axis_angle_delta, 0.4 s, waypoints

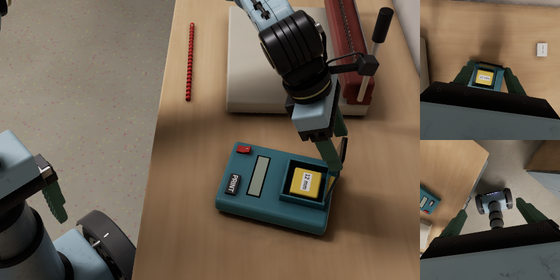R 417 -27 305, 0 0 -100, 0 -100 0, 110. L 512 452 163, 40 24 -88, 52 -85 1, 65. Camera 755 -42 763, -49 44 -75, 68 74 -1

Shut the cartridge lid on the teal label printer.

right position: 0.0 0.0 0.0
left position: 1.0 0.6 -0.1; rotation: 0.55 -0.83 -0.11 0.2
